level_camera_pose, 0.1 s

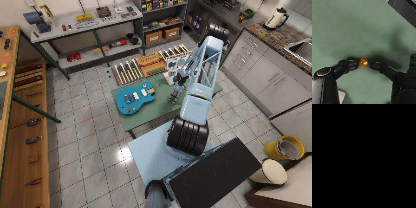R 228 1097 736, -2 100 -2, -59 -3 -81, 27, tips 0 -26 158, 30 124 157, 0 24 160, -30 125 157. Camera 1111, 0 87 49, 100 0 0
R557774434498600498441497419027t500500500i500500500m500500500r500500500

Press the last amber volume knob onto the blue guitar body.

R557774434498600498441497419024t500503499m500498500r500500501
